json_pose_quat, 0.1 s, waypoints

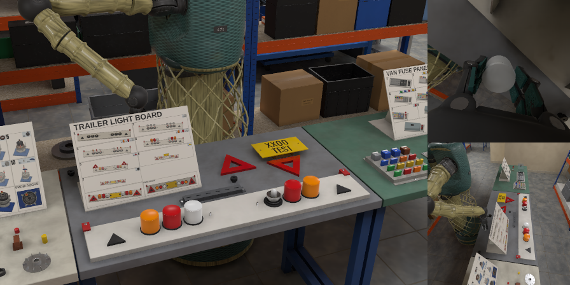R 437 -426 49, 0 0 -100, 39 -92 0, 57. Base. Camera 2150 -791 1058, -81 32 -49, 36 93 1
{"arm": {"position": [0.437, -0.426, 0.049], "rotation": [0.002, -0.980, -0.201, 0.000], "gripper": 0.057}, "base": [0.000, 0.000, 0.000]}

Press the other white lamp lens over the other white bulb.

{"arm": {"position": [0.441, -0.395, 0.086], "rotation": [-0.002, -0.980, -0.201, -0.002], "gripper": 0.045}, "base": [0.000, 0.000, 0.001]}
